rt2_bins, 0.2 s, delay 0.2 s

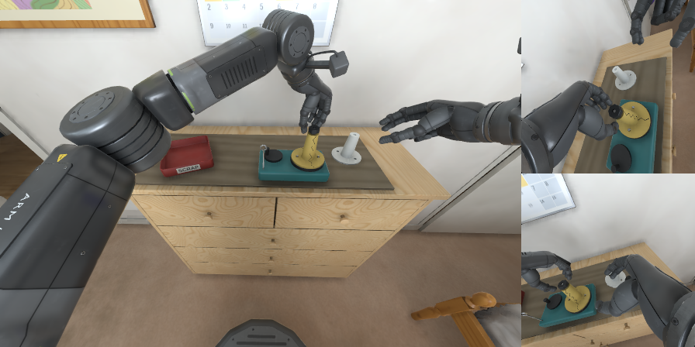R 492 -279 197, 36 67 -65, 88 -47 0, 56, tips 15 11 124, 24 82 125, 6 82 125, -10 40 66, -21 39 60. L 576 -133 164, 0 0 -100, -62 79 0, 36, tips 15 -21 124, 21 -72 125, 4 -72 125, -13 -73 121, -28 -75 109. Base. Camera 144 -3 398, 72 1 -69, 1 -100 0

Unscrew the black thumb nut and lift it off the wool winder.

0 128 128 128 128 128 128 106 128 128 128 128 128 128 128 128 128 128 128 128 128 128 128 107 112 127 128 128 128 159 128 128 128 128 128 128 128 128 128 128 128 128 128 128 128 128 128 128
